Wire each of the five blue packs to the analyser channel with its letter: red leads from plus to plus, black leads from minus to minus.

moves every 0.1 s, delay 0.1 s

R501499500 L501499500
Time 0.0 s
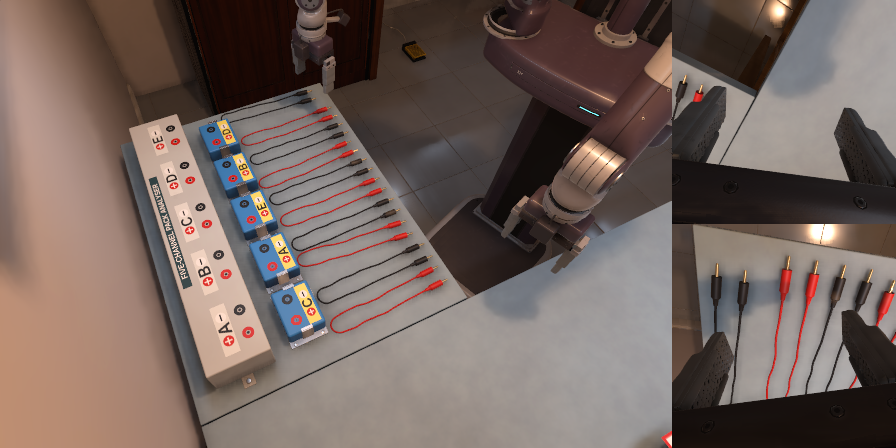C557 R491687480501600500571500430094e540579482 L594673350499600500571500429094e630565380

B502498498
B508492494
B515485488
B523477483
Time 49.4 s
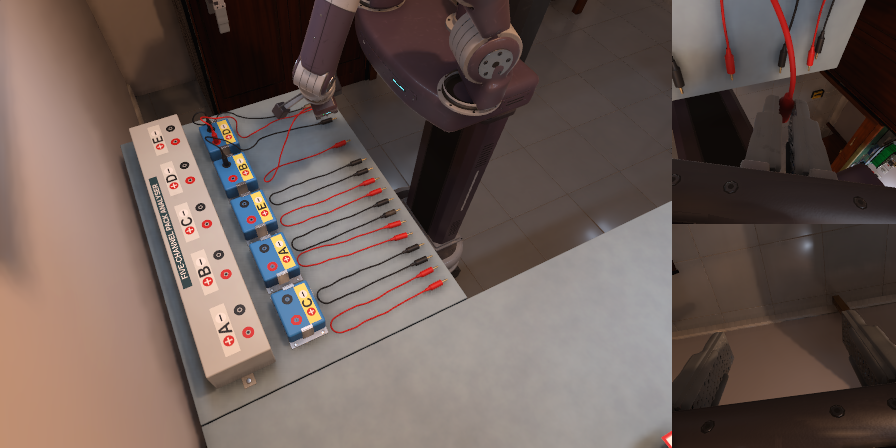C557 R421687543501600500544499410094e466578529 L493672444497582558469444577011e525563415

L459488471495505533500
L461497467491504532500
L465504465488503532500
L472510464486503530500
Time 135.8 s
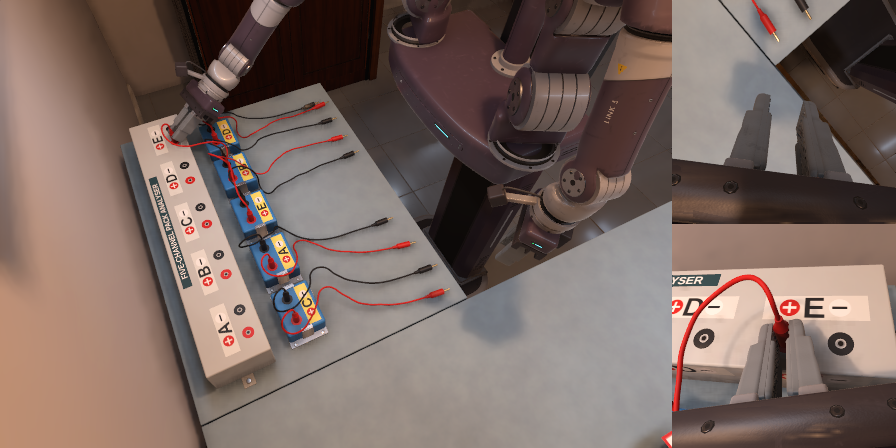C557 R410691433434555449438499579011e495609469 L580667344484598507541500591025e590549370

hold
hold
R501508501
R501501501
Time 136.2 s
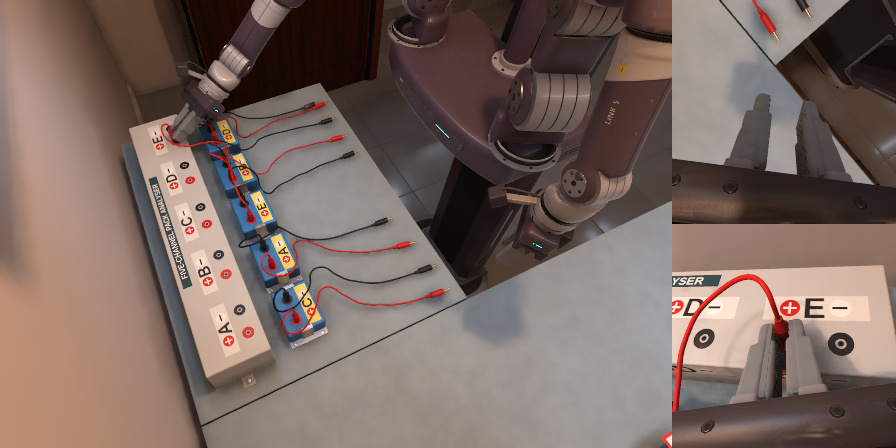C557 R410691433434555449438499579011e495610469 L580667343484598507541500591025e590549370

R501500501
R501500501501500499514
hold
hold
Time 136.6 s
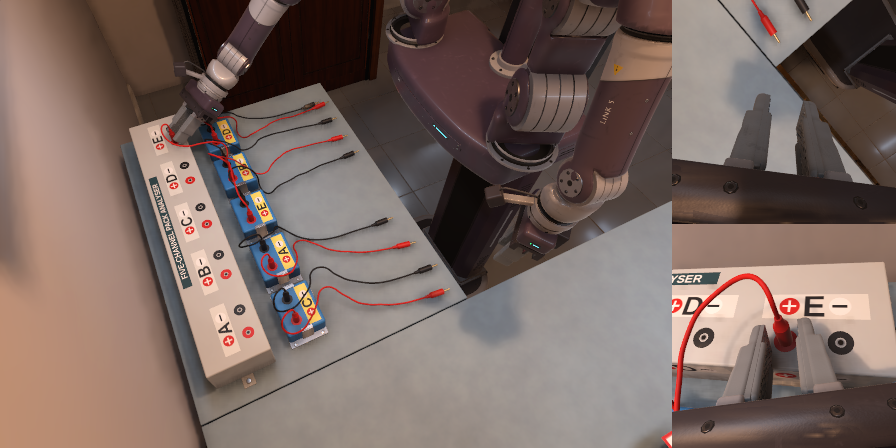C557 R410691433435557449438500579025e495608469 L579667343484599507541500591025e590549370

hold
R502498500
R507493504
R512487509
R517480514
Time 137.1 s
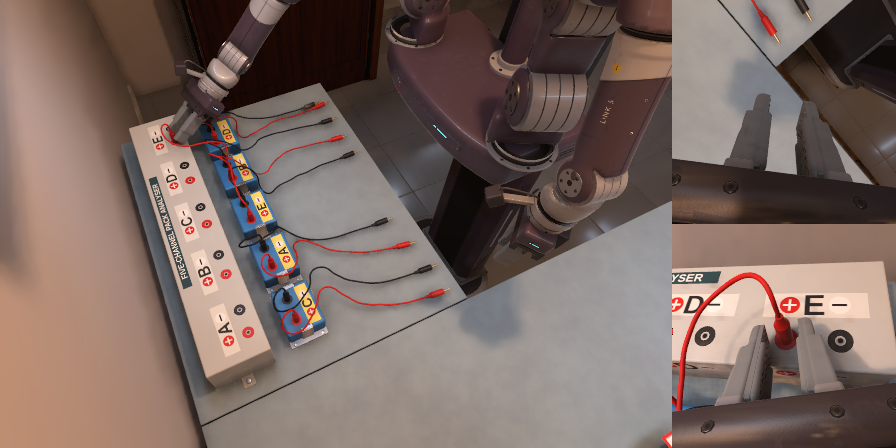C557 R411690434435557450438500579025e496606469 L579667343484599507541500591025e590549370

R521477515499499498500
R518482510498498492500
R515490503497496486500
R520495499497495481500
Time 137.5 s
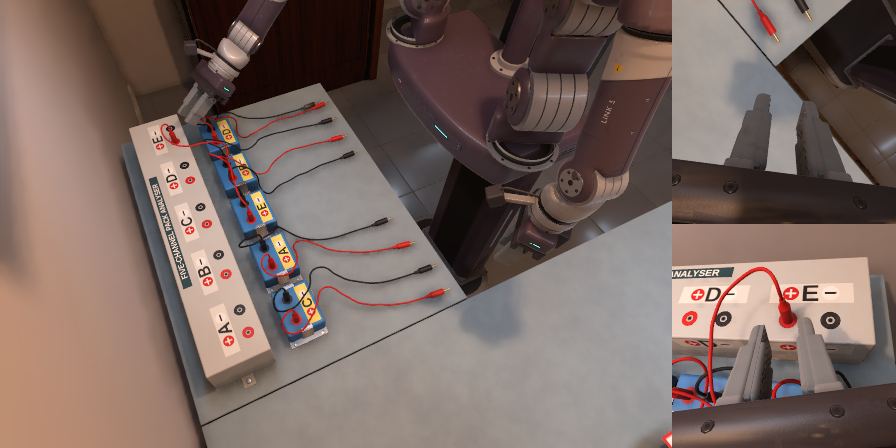C557 R419681439439560448438504578025e501596472 L579667344484598507541500591025e590549370

R529498497499494478500
R542500495501495476500
R552502492502496475500
R556504490504496477500
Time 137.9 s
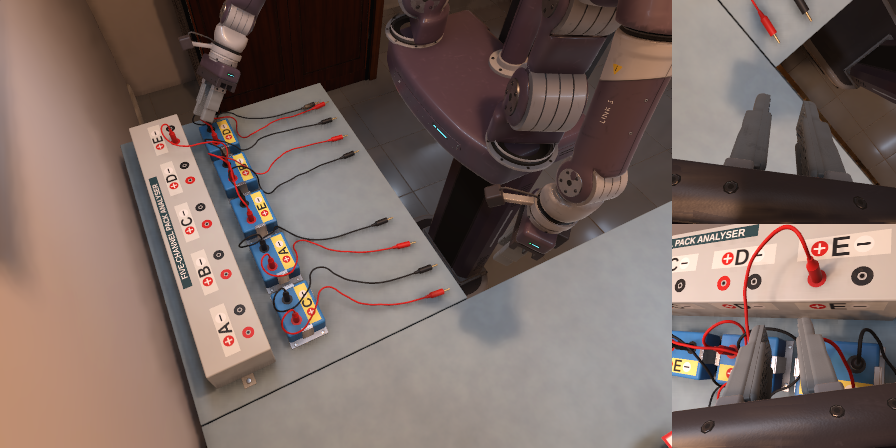C557 R431681438463574444437524574025e497584473 L579667343484599507541500591025e590549370

R556506489506497480500
R555507488507498483500
R555508488507498484500
R554509488507498486500
